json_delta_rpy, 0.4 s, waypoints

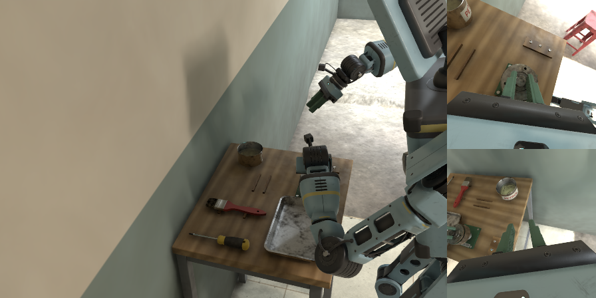R 435 -366 182, 65 29 -71, 41 -91 0, 30. L 377 -87 89, 12 -63 -77, -98 -19 0, 21. Base. Camera 209 1133 1053, 30 -76 -57, -94 -33 -7

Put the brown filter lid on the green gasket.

{"right": {"position": {"x": -0.1, "y": 0.0, "z": 0.0}}, "left": {"position": {"x": -0.1, "y": 0.3, "z": -4.4}, "grip": 0.00}, "base": {"forward": 0.1, "left": 0.0, "turn_left": 0.0}}
